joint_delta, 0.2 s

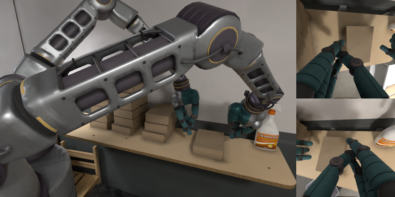R joints -4 62 1 61 25 42 25, 961 80 1222, 26 60 -75, 79 -59 -20, 0, tips 0 36 223, 37 15 249, 0 56 252, -37 15 249. L joints -4 38 -7 98 -27 28 153, 810 216 1208, 31 -4 -95, 67 -70 25, 0, tips 0 -29 227, 37 -15 249, 0 -49 253, -37 -15 249. Torso joints 346. Camera 225 -544 1658, 37 88 -30, 92 -39 -1

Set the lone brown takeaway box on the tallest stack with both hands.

R507512506506502485488500t500518485i500500500m500477498r500500500 L501517494503499480500500t500472475i500500500m500527498r500500500
